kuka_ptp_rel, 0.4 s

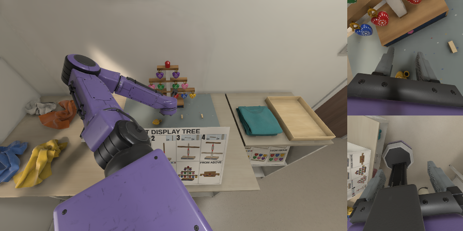R joints 170 35 35 119 -8 -91 72, 385 -177 391, 0 0 -100, 0 -100 0, 94. L joints 38 105 105 128 12 79 50, 345 548 93, 23 57 -79, 43 -79 -44, 47. Torso joints 799. Base. Head 57 52. Camera 91 64 709, 34 52 -78, 84 -54 0

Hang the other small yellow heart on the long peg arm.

L: PTP_REL {A1 0.23, A2 5.01, A3 1.96, A4 -5.01, A5 31.07, A6 -3.03, A7 -38.68}
